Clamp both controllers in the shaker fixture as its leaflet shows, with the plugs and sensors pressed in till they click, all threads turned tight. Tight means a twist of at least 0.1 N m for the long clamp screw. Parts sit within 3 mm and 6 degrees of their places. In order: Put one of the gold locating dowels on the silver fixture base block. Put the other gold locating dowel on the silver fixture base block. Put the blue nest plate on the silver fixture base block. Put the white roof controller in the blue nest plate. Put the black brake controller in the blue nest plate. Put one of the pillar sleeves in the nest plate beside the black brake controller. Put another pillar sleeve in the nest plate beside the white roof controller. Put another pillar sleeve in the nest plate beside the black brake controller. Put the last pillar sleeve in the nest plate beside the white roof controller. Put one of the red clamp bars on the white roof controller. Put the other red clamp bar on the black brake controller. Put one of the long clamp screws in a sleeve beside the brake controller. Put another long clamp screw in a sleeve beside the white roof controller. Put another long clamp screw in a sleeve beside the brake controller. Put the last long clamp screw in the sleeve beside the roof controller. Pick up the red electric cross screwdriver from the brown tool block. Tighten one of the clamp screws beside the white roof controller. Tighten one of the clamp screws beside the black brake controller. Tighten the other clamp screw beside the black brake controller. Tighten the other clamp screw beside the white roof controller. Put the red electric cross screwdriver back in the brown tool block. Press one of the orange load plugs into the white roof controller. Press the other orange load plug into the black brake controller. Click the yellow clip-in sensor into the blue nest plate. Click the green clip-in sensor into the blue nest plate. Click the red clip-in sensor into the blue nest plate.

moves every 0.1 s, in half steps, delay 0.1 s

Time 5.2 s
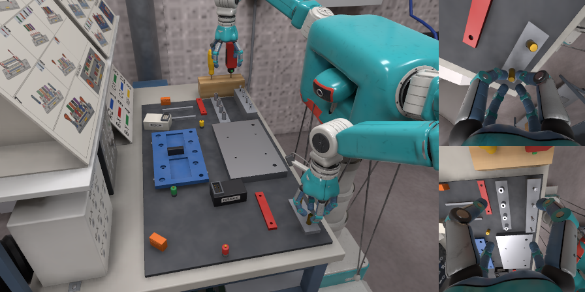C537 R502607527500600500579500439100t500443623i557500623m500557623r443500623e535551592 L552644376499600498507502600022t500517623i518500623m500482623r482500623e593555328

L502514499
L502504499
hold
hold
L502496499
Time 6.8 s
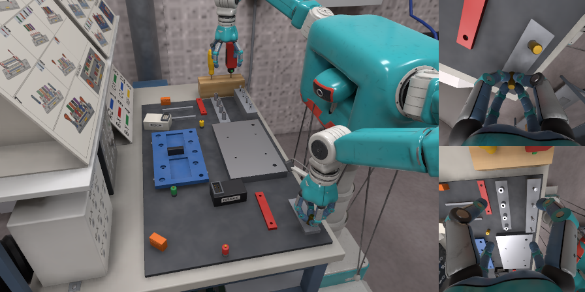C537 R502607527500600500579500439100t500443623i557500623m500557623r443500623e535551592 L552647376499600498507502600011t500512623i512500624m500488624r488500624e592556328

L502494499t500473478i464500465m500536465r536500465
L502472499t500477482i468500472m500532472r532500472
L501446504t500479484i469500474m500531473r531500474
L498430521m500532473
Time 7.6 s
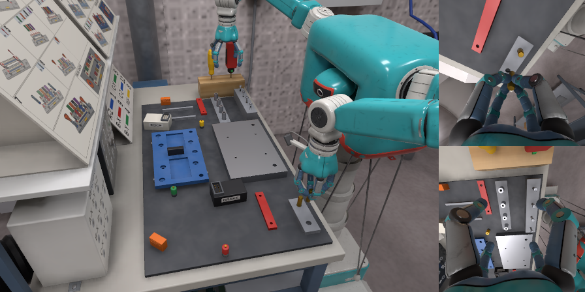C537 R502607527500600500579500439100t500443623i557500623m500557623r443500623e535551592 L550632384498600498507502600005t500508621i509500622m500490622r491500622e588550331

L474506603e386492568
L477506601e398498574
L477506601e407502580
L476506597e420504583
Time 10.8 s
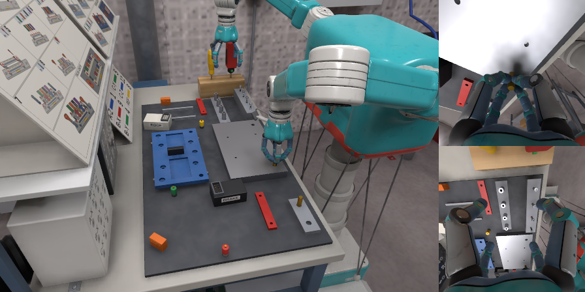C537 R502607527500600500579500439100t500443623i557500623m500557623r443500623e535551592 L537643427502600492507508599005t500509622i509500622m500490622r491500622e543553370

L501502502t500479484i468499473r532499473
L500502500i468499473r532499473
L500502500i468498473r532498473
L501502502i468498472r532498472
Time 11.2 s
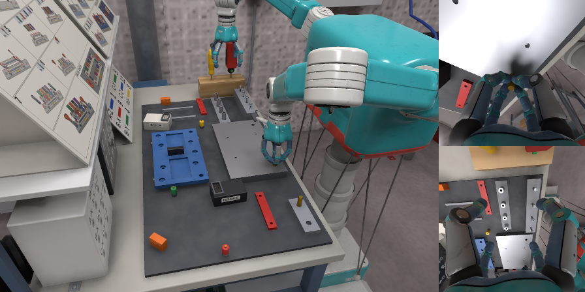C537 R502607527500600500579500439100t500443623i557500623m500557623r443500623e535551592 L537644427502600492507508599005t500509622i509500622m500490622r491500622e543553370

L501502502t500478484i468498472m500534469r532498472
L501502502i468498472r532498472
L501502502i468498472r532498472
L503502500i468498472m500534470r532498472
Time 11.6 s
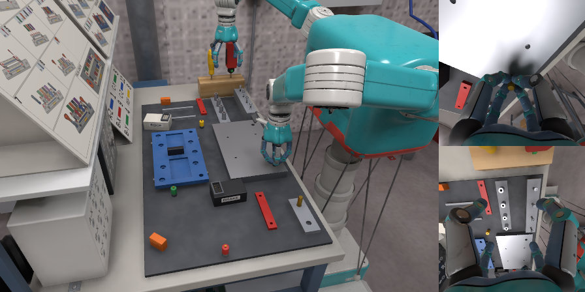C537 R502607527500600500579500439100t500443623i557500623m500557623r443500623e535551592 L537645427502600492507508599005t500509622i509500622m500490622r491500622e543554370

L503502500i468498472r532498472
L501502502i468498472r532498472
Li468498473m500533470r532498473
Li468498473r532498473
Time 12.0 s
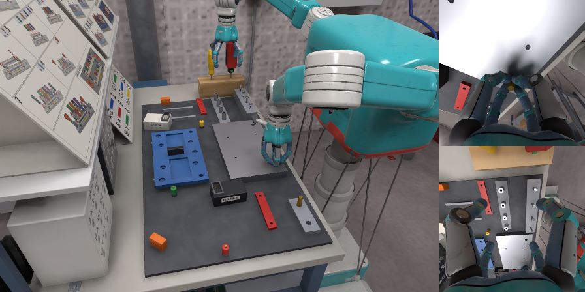C537 R502607527500600500579500439100t500443623i557500623m500557623r443500623e535551592 L537646427502600492507508599005t500508622i509500622m500490622r491500622e542555370

Lt500479485i468498473r532498473
R501494504 Lt500484489i474498481m500527479r526498481
R499478516 L501498502t500494497i490499495m500511495r510499495
R495458531 Lt500501500i501500500m500499500r499500500
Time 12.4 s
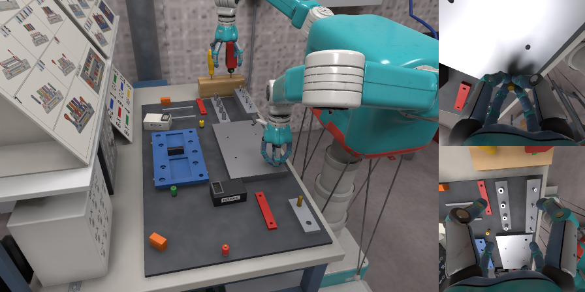C537 R502606528500600500579500439100t500443623i557500623m500557623r443500623e535551592 L537646427502600492507508599006t500509622i509500622m500490622r491500622e542555370

R492440543 L501496502t500502500i502500500m500498500r498500500
R491432549 L501494502t500503499i503500499m500497499r497500499
R492440543 L502476499t500504499i503500499m500497499r497500499
R495456531 L504458495t500505501i505500500m500495500r495500500
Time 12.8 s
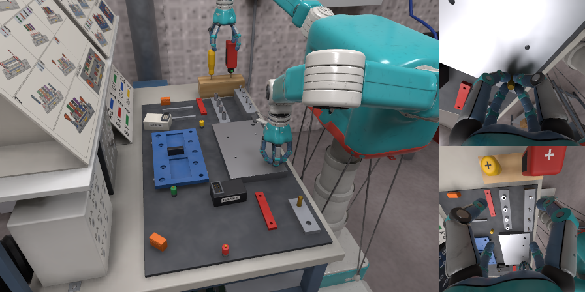C537 R500595536500600500579500439100t500443623i557500623m500557623r443500623e541549596 L537645427502600492507508599011t500511622i512500622m500487623r488500622e542554370

R500476517 L510452476m500496501
R502490506 L516458454501500502500t500503501
L520472433504500502500t500502501i502500501r498500501e554478431
L525486420504500502500e564488421
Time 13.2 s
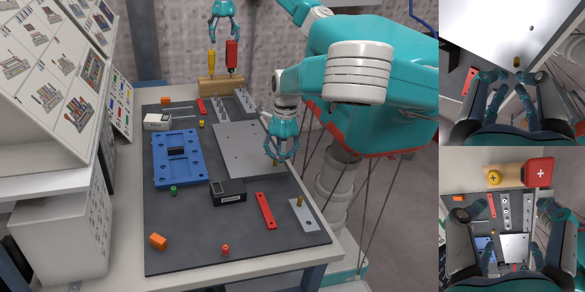C537 R499589541500600500579500439100t500443623i557500623m500557623r443500623e543549597 L539636420501600493507507599020t500516623i517500622m500483623r483500622e548549363

L527494416504500502500e571498418
L527496418504500502500e578504421
Re502494499 L525496422504500502500e581506431
L524494428503500500500e581504441
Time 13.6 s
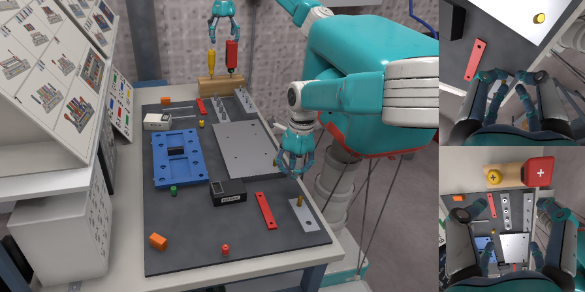C537 R499589540500600500579500439100t500443623i557500623m500557623r443500623e543549597 L545635402500600497507503600021t500517623i518500623m500483623r482500623e564547345

L520494443503500500500
L513496461
L507498480
L502498493500500500500
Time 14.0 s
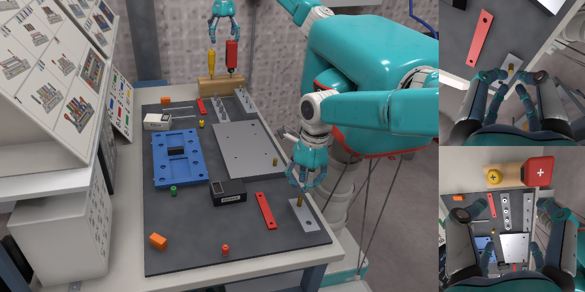C537 R499589540500600500579500439100t500443623i557500623m500557623r443500623e544548597 L548634391499600499507501600021t500517623i518500623m500483623r482500623e580549335

hold
hold
L502516499
L502536499
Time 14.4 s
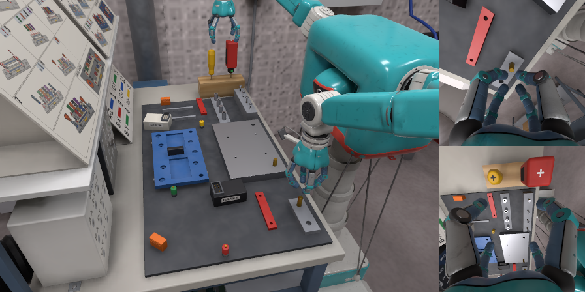C537 R499589540500600500579500439100t500443623i557500623m500557623r443500623e544548597 L548635391499600499507501600021t500517623i518500623m500483623r482500623e581549334

L502542499
L502540499
L502536499
L500528500500500500500
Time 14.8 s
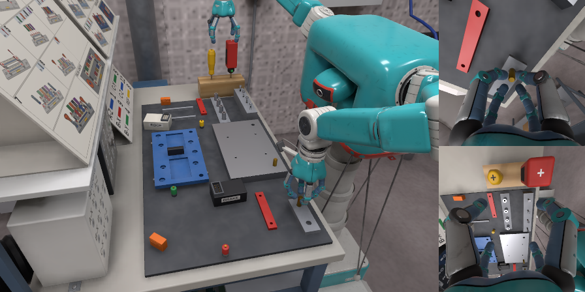C537 R499589540500600500579500439100t500443623i557500623m500557623r443500623e544548597 L549644390499600499507501600021t500517623i518500623m500483623r482500623e577554334

L500514500
hold
hold
Lt500495500i496500500m500504500r504500500
Li495500500m500505500r505500500
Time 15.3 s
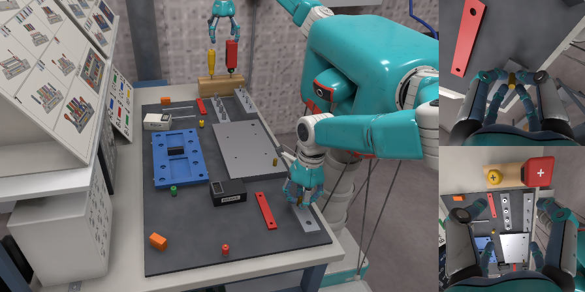C537 R499589540500600500579500439100t500443623i557500623m500557623r443500623e544548597 L549647390499600499507501600021t500517623i518500623m500483623r482500623e575556335

Lt500494500i495500500m500505500r505500500
Lt500495500i495500500m500505500r505500500
Lt500496498i494500497m500506497r506500497
Lt500483489i476500484m500524484r524500484
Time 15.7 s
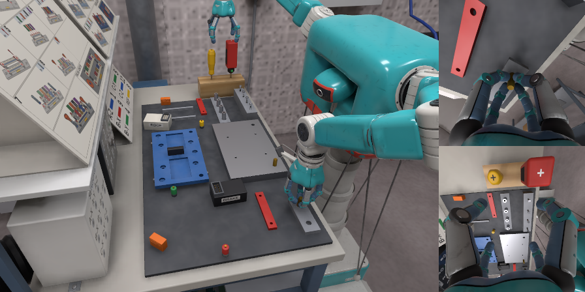C537 R499589540500600500579500439100t500443623i557500623m500557623r443500623e544548597 L549647390499600499507501600011t500511624i513500623m500487623r487500623e575556335

L500494500t500475481i466500471m500535470r534500471
L503474500t500478484i469500475m500531475r530500476
L501448502t500482487i473500480m500528479r526500481e520468500
L501424509e524456505
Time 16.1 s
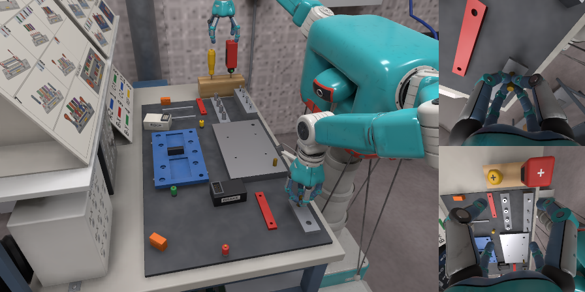C537 R499589540500600500579500439100t500443623i557500623m500557623r443500623e544548597 L549645390499600499507501600005t500508622i510500622m500489622r491500621e576555334

L498414521m500529478e517452513
L489438553t500482487i473500479r526500480
L480470581m500529477
L475492595502500499500
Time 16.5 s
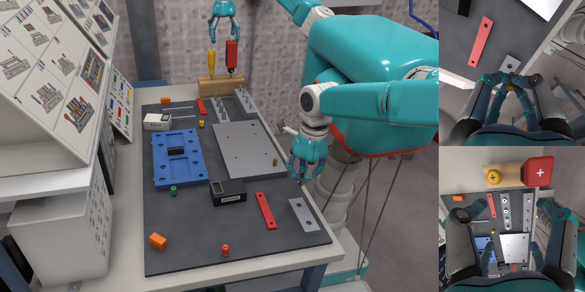C537 R499589540500600500579500439100t500443623i557500623m500557623r443500623e544548597 L548631394499600499507501600006t500508622i510500622m500489622r491500621e577546338

L476502599i472500479
L478506598t500481487m500530477e416496586
L478506598e424498590
L476504599e434504590
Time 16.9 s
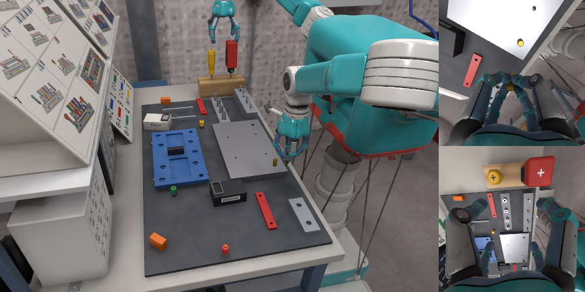C537 R499589540500600500579500439100t500443623i557500623m500557623r443500623e544548597 L542630417500600499507501600005t500508622i510500622m500489622r491500621e557544355

L478504598e444506590
L479504597
L479506597
L479506600t500482488i473499480r526499481
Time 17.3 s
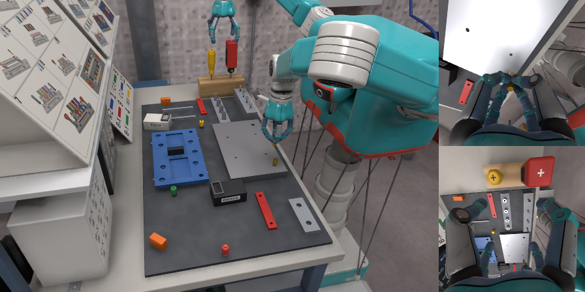C537 R499589540500600500579500439100t500443623i557500623m500557623r443500623e544548597 L536632439500600499507501600005t500508622i510500622m500489622r491500621e544545375

L479506600502500499500
L478506598
L478506595
L480506594m500529478e493520589
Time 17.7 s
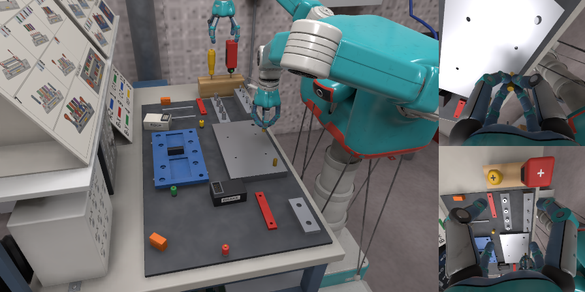C537 R499589540500600500579500439100t500443623i557500623m500557623r443500623e544548597 L531634461500600499507501600006t500508622i510500622m500489622r491500621e537551396

L482506587i474499481r525499482
L488510568i474499481r525499482
L492512543i474499481r525499482
L495506521
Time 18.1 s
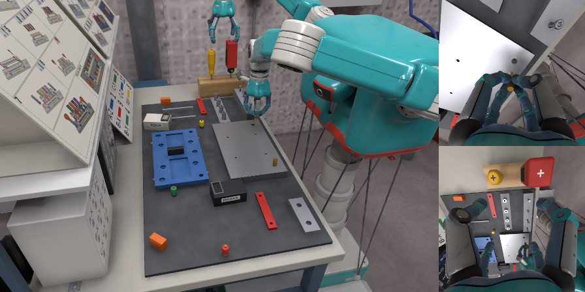C537 R499589541500600500579500439100t500443623i557500623m500557623r443500623e544548597 L527636480500600499507501600006t500508622i510500622m500489622r491500621e536556414

hold
hold
hold
hold
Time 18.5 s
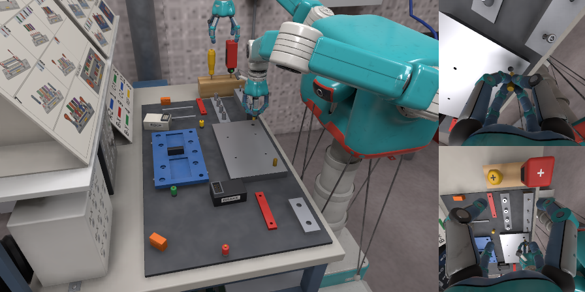C537 R499589540500600500579500439100t500443623i557500623m500557623r443500623e544548597 L526637482500600499507501600006t500508622i510500622m500489622r491500621e537557416

Le493522490
Le489534485
L500500497502500503500e492524486
L502504499503500508500e497506490
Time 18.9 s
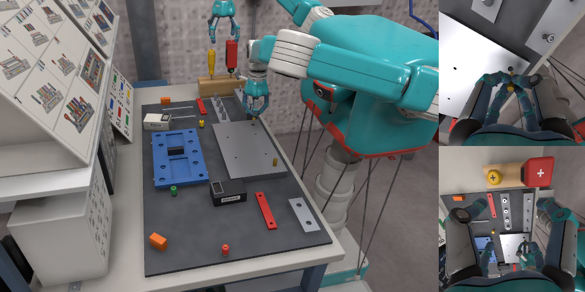C537 R499589540500600500579500439100t500443623i557500623m500557623r443500623e544548597 L526637482500600499507501600006t500508622i510500622m500489622r491500621e535561415

L504506499504500512500e499502491
L503506498505498514500
L503508498507498512500i474499481r525499482
L502508499507500512500i474499481r525499482
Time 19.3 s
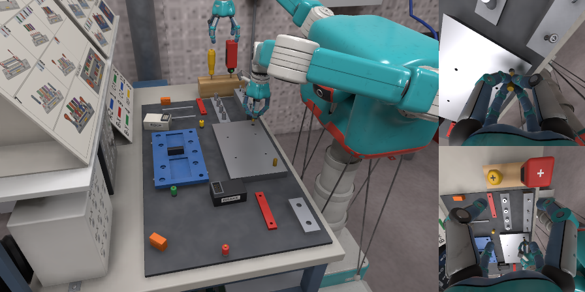C537 R499589541500600500579500439100t500443623i557500623m500557623r443500623e544548597 L526639482493600502507498600006t500508622i510500622m500489622r491500621e535562412

L503506498504500512500i474499481r525499482
L503506498503500510500i474499481r525499482
L502506499503500508500i474499481r524499482
L502506499i474499481r524499482
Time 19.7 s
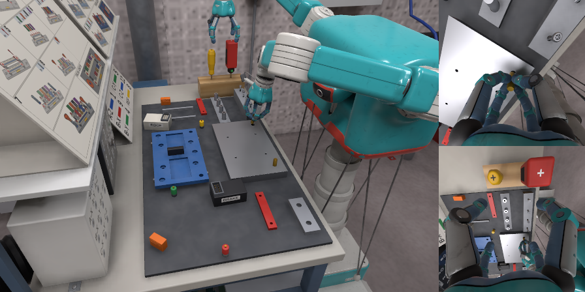C537 R499589540500600500579500439100t500443623i557500623m500557623r443500623e544548597 L526641481484598506507495600006t500508622i510500622m500489622r491500621e535561411

L502506499501500502500i474499481r524499482
L504504499i474499481r525499482
L504500499498500497500i474499481r525499482
L500500500489500488500i474499481m500529477r525498482
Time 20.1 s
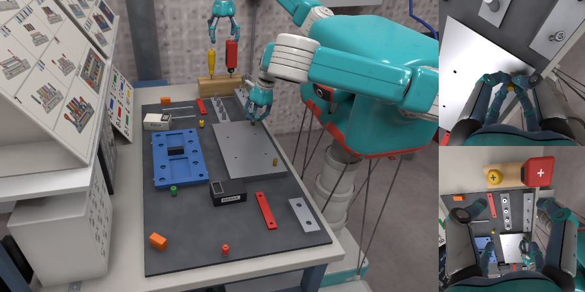C537 R499589540500600500579500439100t500443623i557500623m500557623r443500623e544548597 L526642481482598508507494600006t500508622i510500622m500489622r491500621e535561411

L496500505484500485500i474498481r524498482
L496500508485500483500i474498481r524498482
L496500505487500485500t500480485i471499477m500532473r528498478e500526520
L498500504490500490500t500482488i474498481m500529477r525498482
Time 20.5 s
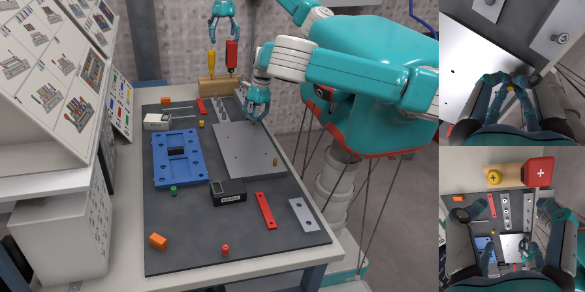C537 R499589541500600500579500439100t500443623i557500623m500557623r443500623e544548597 L526643482492600498506503600006t500508622i510500622m500489622r491500621e535564416

L500500503494500495500i474498481r525498482e499522508
L500500500i474498481r525498482e497520500
L500502500i474498481r525498482e498516497
L500504500i474498481r525498482
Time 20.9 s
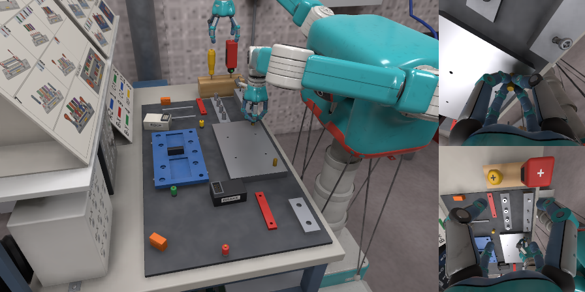C537 R499589540500600500579500439100t500443623i557500623m500557623r443500623e544548597 L525643482497600493507507599006t500508622i510500622m500489622r491500621e535569418

L500502500i474498481r525498482
L500502500i474498481r525498482
L500502500i474498481r524498483
L500504500i474498481r524498483
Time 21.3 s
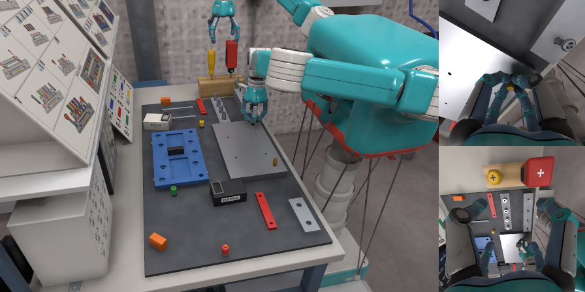C537 R499589540500600500579500439100t500443623i557500623m500557623r443500623e544548597 L525645482497600493507507599006t500508622i510500622m500489622r491500621e534570417

L500504500i474498481r524498483
L500502500i474498481r524498483
L500502500i474498481r524498483
L500504500i474498481r524498483
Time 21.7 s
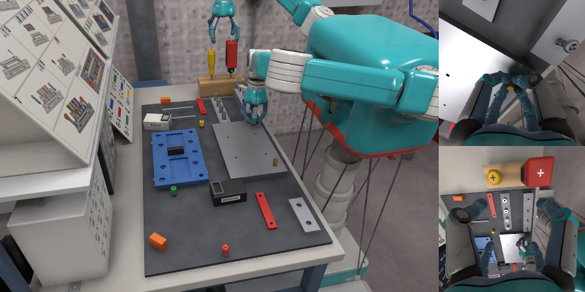C537 R499589540500600500579500439100t500443623i557500623m500557623r443500623e544548597 L525646482497600493507507599006t500508622i510500622m500489622r491500621e535571418

Li474498481r524498483
Lt500481487i472498479m501531475r526498481
Lt500479484i469498475m501534470r529498477
Lt500476482i467498471m500536466r532498473
Lt500475480i466498469m500537464r533498471
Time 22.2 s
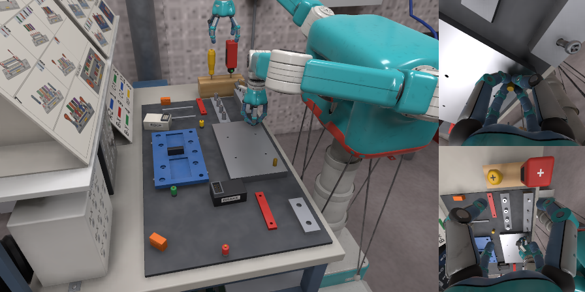C537 R499589540500600500579500439100t500443623i557500623m500557623r443500623e544548597 L525646482497600493507507599005t500508622i510500621m500490622r491500621e534571418

Lt500485490i478499485m500524483r521499486
Lt500499499i498500499m500503499r502500499
L500496500t500502500i501500500m500499500r499500500
Lt500503500i502500500m500498500r498500500
L502486499t500503500i503500500m500497500r497500500
L503464500t500508500i507500500m500493500r493500500
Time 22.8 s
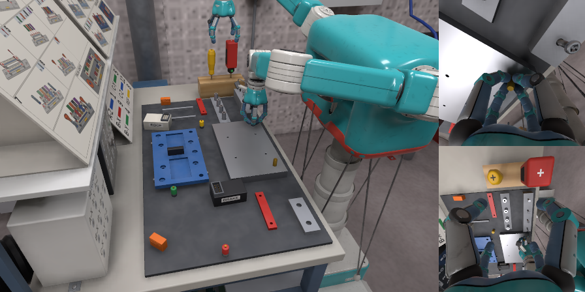C537 R499589540500600500579500439100t500443623i557500623m500557623r443500623e544548597 L525646482497600493507507599010t500511622i512500622m500487623r489500622e535571418

L492450493t500516501i517500500m500484500r483500500
L468450476503496500500t500522501i521500501m500479501r478500501
L444462461504492502500
L429478453505492504500i511500501
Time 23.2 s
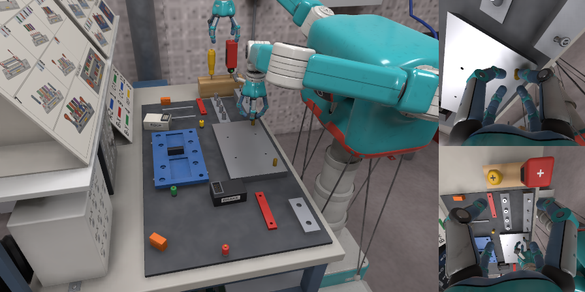C537 R499589541500600500579500439100t500443623i557500623m500557623r443500623e544548597 L522638480496600494505507600038t500526623i525500622m500475623r476500622e534566414

L423490449505492504500i505500500
L421494446505490504500
L421492446505490504500
L421494446504490505500
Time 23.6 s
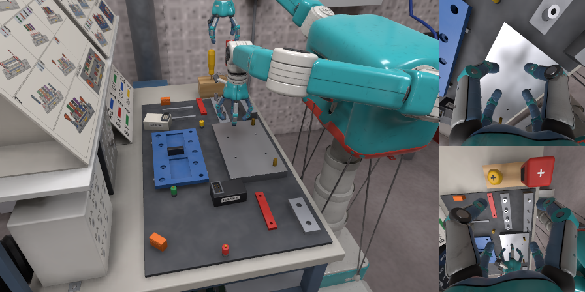C537 R499589540500600500579500439100t500443623i557500623m500557623r443500623e544548597 L505635469494600497498503600057t500535623i535500623m500465623r465500623e533566404

L422494448504490505500
L421492446505490504500
L422492448505492504500
L422494448504492505500
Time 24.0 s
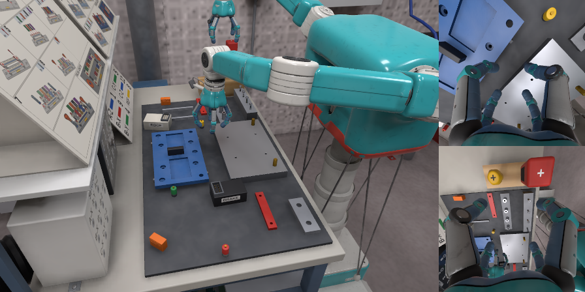C537 R499589540500600500579500439100t500443623i557500623m500557623r443500623e544548597 L487634457492600500491499600057t500535623i535500623m500465623r465500623e533569399

L423494449504490505500
L426492453505490504500
L437494457505492504500
L451496467502494503500
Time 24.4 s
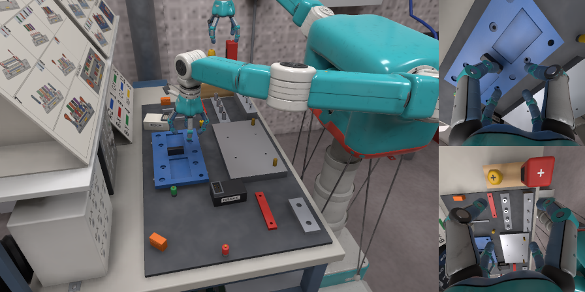C537 R499589540500600500579500439100t500443623i557500623m500557623r443500623e544548597 L469633445489599502484496599057t500535623i535500623m500465623r465500623e533572401

L469496478
L489496491
L499496498
hold
